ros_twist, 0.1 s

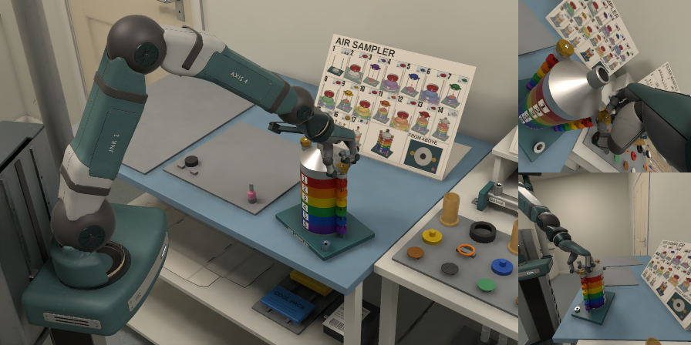R 481 375 201, 20 -12 -97, 52 85 0, 8, tips 17 30 106, 18 63 107, 6 44 69. Base. Camera 658 -908 1085, -23 80 -56, 97 24 -6

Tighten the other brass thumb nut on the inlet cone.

twist: {linear: {x: -0.004, y: -0.003, z: 0.000}, angular: {x: 0.18, y: 0.26, z: -0.38}}
gripper: {position: 0.000}
thumb: {thumb_x: 0.000, thumb_y: 0.000, thumb_z: 0.000}
index: {index_x: 0.000, index_y: 0.000, index_z: 0.000}
middle: {middle_x: 0.000, middle_y: 0.000, middle_z: -0.018}
cmd_vel: {linear: {x: 0.000, y: 0.000}, angular: {z: 0.00}}
